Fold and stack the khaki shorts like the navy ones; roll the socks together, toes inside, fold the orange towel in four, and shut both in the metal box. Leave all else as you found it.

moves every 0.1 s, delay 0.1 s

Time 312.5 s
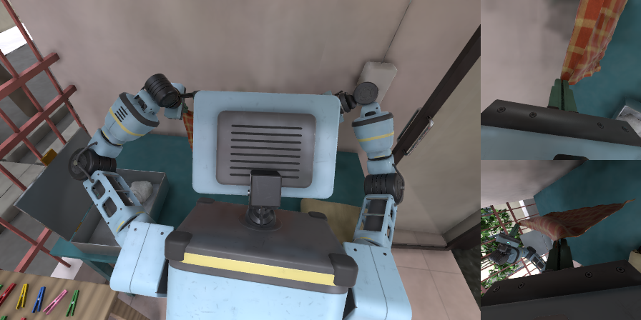C548 R556633425422562510561579492002e616652366 L447633439509576564490565424002e390635370

R498504485496500499500 L497504484
R498505480495500499500 L496505479499500500500
R497505478495500499500 L496505478498500500500
R497505477494500499500 L496505477
R497505477494499499500 L496506476498500501500
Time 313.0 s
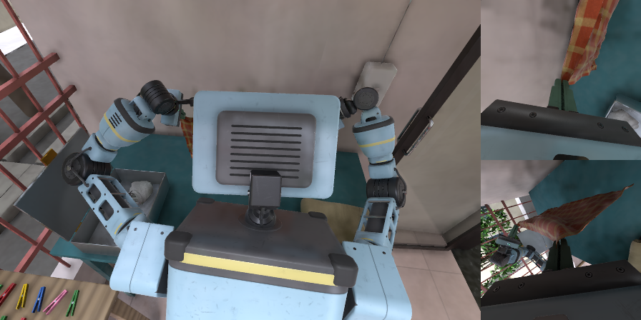C548 R554635417423563507562577487002e619655364 L446635431509577563490563423002e386636366

R497506477494499499500 L496506476498500500500
R497506476493499499500 L496506476498500500500
R497506478493500499500 L496507477497500500500e491500487
R497507479493500499500 L497508478e493498487
R498508481494499499500 L498508481498500501500
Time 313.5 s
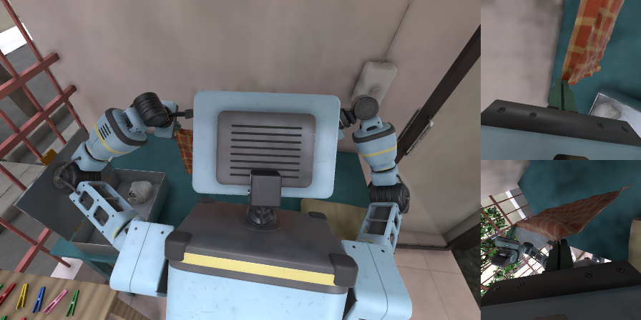C548 R552638404424565498563574478002e622659361 L443638418508580560490560421002e380637359

R498510483495499498500 L498509483497500501500
R498510485496499498500e506503494 L498510485497500500500
R499513486496499498500 L498513486497500500500
R499514488496500498500 L499515488496500500500
R499516491496500498500 L499516491496500500500
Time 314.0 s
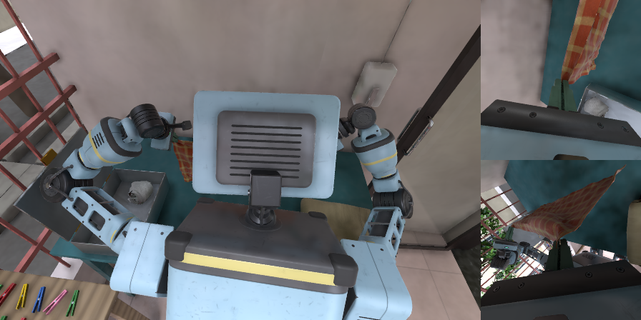C548 R551644395425566491565570472002e625663358 L442644408507582556489557418002e377638354

R500516497497499498500 L500516497496500501500
R501517502498499497500 L500516502495500501500
R501517508499499497500 L501517508495500501500
R501517514499499497500 L501518513495500500500
R502518517500499497500 L501518517495500500500
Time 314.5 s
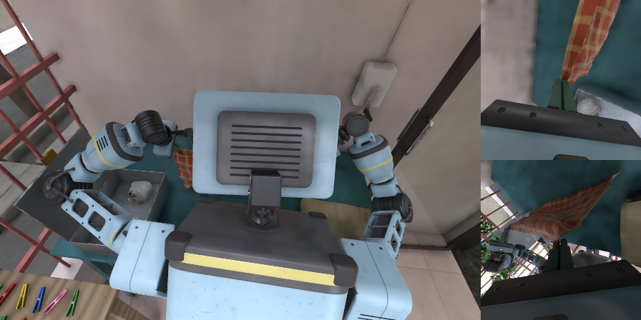C548 R551653394428569487569566469002e626667357 L442653408506587549489550414002e376641354

R502519518 L502518518495500501500
R502519518501500497500 L502519518495500501500
R502519519501499496500 L502519519495500501500
R502518520502499496500 L502519520495500500500
R502519521502500496500 L502519521495500500500
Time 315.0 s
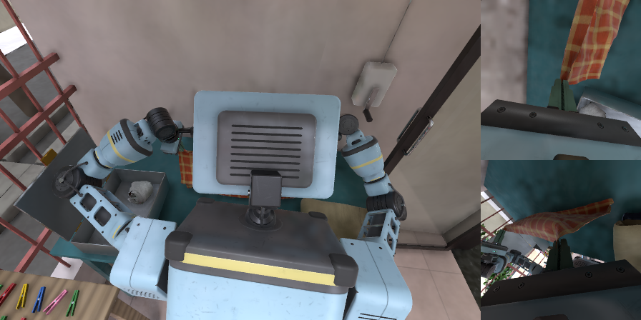C548 R552663404433572486573562471002e622669359 L443663417505591540488541409002e380644360

R502519522502500496500 L502519522495500501500
R502519523501499497500 L503518522495500501500
R502519522501499497500 L503518522495500501500
R502518522502499496500 L502518522496500501500e511502513
R502517521502499496500 L502517521496500500500
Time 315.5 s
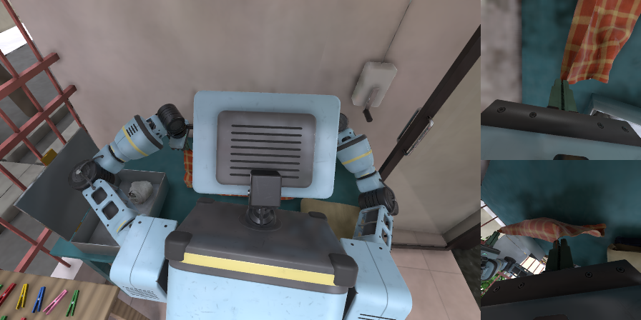C548 R554674416437577486577558473002e617669363 L445673429504595531487531406002e386647368

R502516520502500496500 L502515520496500500500
R501514519502500497500 L502515519496500501500
R502513518502500497500 L502514518496500501500
R502513517502499496500 L502512516497500500500
R501511516502499496500 L501511515497500500500
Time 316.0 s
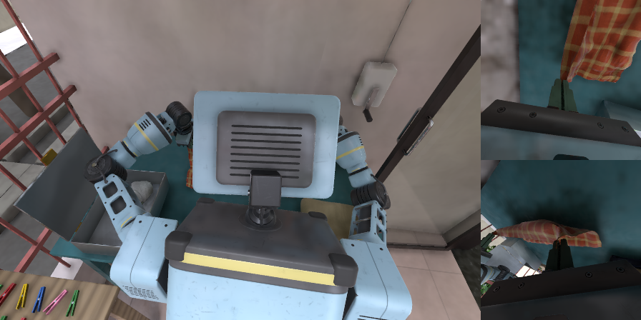C548 R555682427443581488581554476002e611667367 L446682440503597523487523404002e393649375

R501510515502500497500 L501510515497500501500
R502510514502500497500 L502510515497500501500
R501510514502499497500 L502509514497500500500
R501509513502500496500 L501509513498500500500
R501508512501500496500 L501509512498500500500
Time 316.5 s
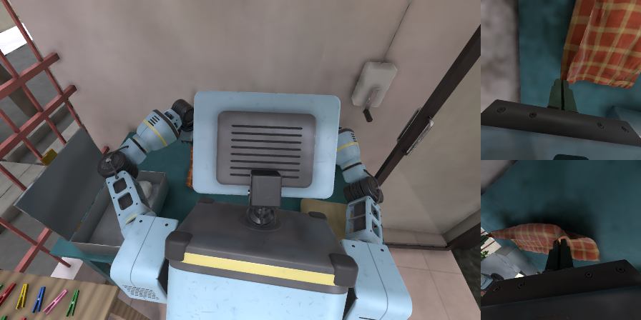C548 R556688435448585490584549479002e605665370 L447688448502599517487517402002e400651380

R501508511501500497500 L501508511498500501500
R501505507 L501504507
hold
hold
hold
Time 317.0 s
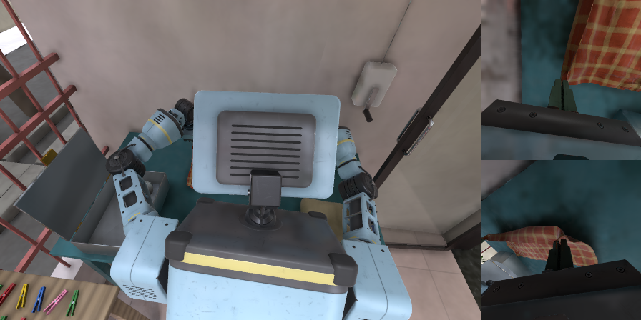C548 R557691439452587491586546480002e601663372 L448691453501599514487514402002e405651383

hold
hold
R500500500
R500499499501499500500 L500499497501499500500
R501496495501498500500 L500496492503499499500
R502493492 L499493488506499499500
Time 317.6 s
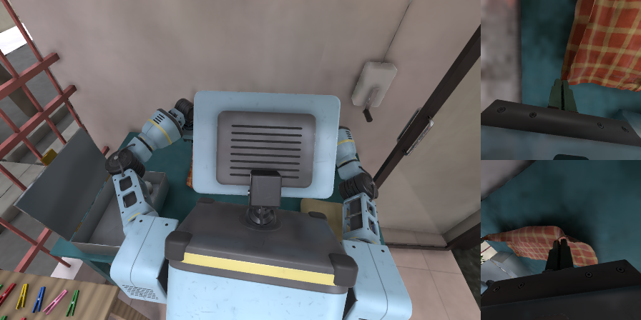C548 R557691439452587491587546480002e602663372 L448691452501599515487515402002e404651382

R502491490501498500500 L499492485507498499500
R502490489501497500500 L500491483508498499500e480497484
R502490488501498500500 L500490482509498500500e480496483
R502490487501498500500 L500490481509497500500e481498483
R502492487501497500500e512499495 L500492481509497499500e482500483
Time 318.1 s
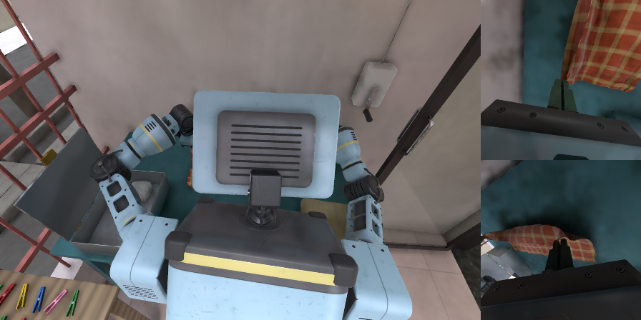C548 R557686434452587491587547484002e607664370 L448686444502596529491529405002e394651375

R502495486501497499500 L500495482509498499500
R501499485502498499500 L499500482506499500500
R501505485503499499500 L499504482504499500500
R502508485503500498500 L499508483503500499500
R501512484503500498500 L499511483503500500500
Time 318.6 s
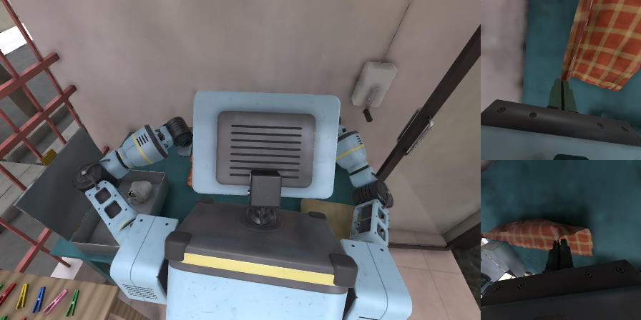C548 R558685426453588493588546490002e614666365 L447685434502591542495542410002e385651367

R500514484503500498500 L499514484502500500500
R501515484503500498500 L500516485502500500500
R501515484503500498500 L499516486502500500500
R500515486503499498500 L499515487502500500500
R501514487503499498500 L499515488502500500500
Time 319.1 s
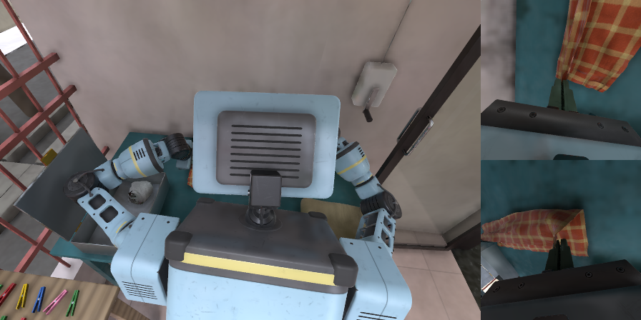C548 R558692417457590498590543492002e621673359 L447692425503588547495547412002e380654360

R501513488503500498500 L500513489502500500500
R501510489 L499511489502500500500
R500507491501500499500 L499507492
L499503496
hold
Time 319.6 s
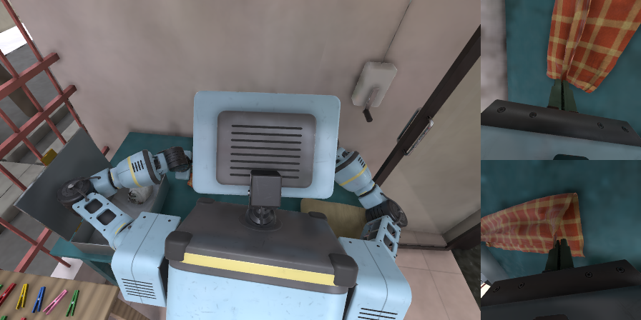C548 R558698411459591502591541494002e625677354 L446699419503587550495550413002e377656355

hold
L500500501
R501501498 L500501498499500500500
R501504495 L500504494497500501500
R500507491 L499506490494500501500
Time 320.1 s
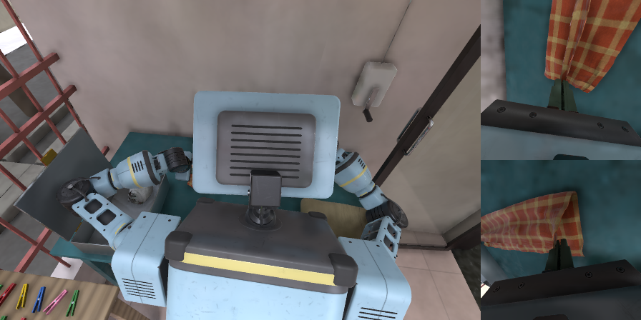C548 R558699410459591502591541494002e625677353 L446699418503587549495549413002e377656355

R500508489 L499508487492500500500
R501509488 L499509485491499500500
R501509488 L499510485491500501500
R501508489 L499509487491500501500
R501508490 L499508490492500501500e500497502
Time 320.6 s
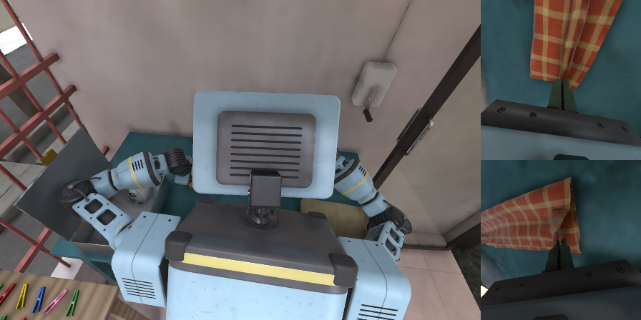C548 R558704404459591502591541494002e628680349 L446704411502594535494535406002e377656355

R501507492 L500507492493500500500
R501507493 L500506493494500500500
R501505495 L499506494494500501500
R501505495 L499505495495500501500
R501504496 L499504497496500500500
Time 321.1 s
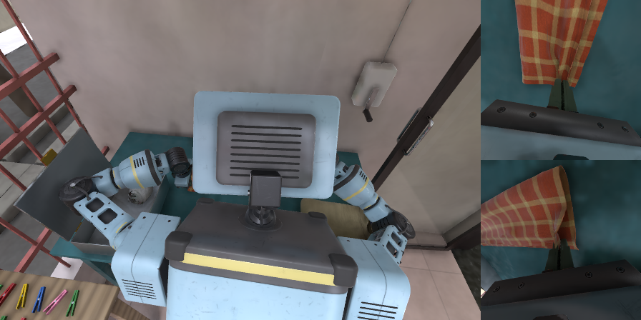C548 R558707400459591502591541494002e630682346 L446707407502597523494523403002e378656357

L499503498
hold
hold
R501498500 L500498499499500501500
R501496499 L499495497498500501500
R501495499 L499494497497500501500
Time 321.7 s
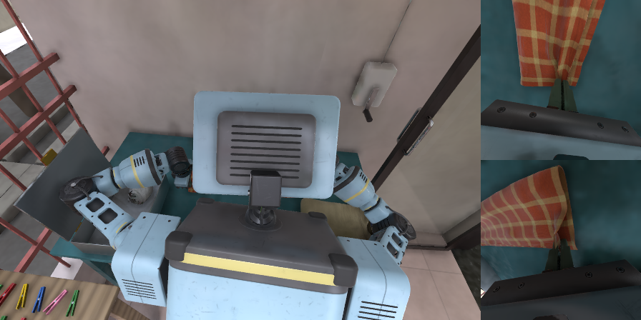C548 R558708399459591502591541494002e630683345 L446707406502598520494520402002e378656357

R501495499 L499494497496500501500
R501497498 L499496496496500500500
R502499497 L499499494497499500500
R502501497 L499501493497499501500
R501501497e504497497 L499501493497500501500
